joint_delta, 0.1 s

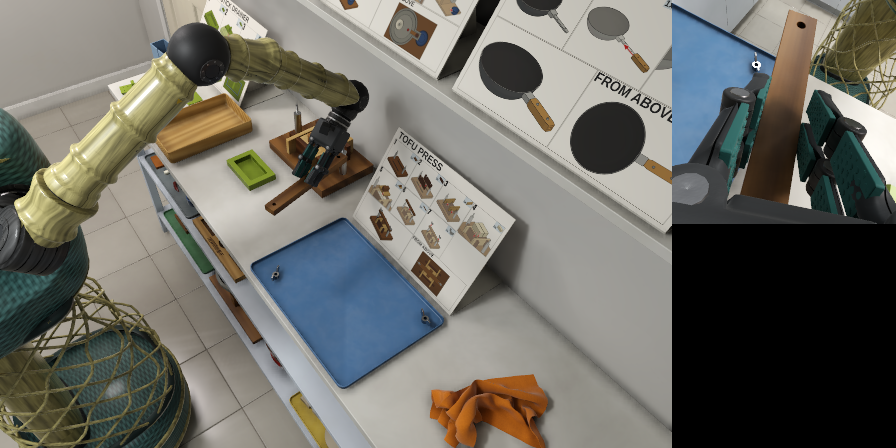R joints 130 10 3 79 -16 -101 -5, 708 -331 212, -75 -10 -65, -13 99 0, 33. Torso joints 605. Base. Camera 68 -1203 1187, 44 52 -73, 76 -65 -1

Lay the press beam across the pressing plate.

R493500496471579476570467 B500500500
